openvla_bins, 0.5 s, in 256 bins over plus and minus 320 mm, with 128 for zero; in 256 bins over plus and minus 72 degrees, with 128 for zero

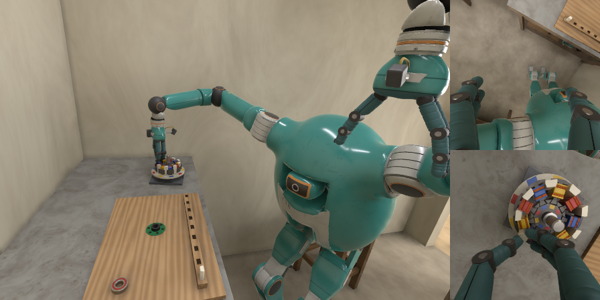R -300 34 999, -8 94 34, 56 33 -76, 6, tips 0 -11 146, 12 8 147, -12 16 147. L 270 0 375, -8 94 34, -60 -32 73, 126, tips 0 75 145, 12 -74 147, -12 -74 147. Base. Camera 1286, 8 -94 -34

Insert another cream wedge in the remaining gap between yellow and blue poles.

128 126 127 128 127 128 14 128 126 128 128 130 129 128 128 128 128 128 128 128 128 128 255 128 128 128 128 128 128 128 128 128 128 128 128
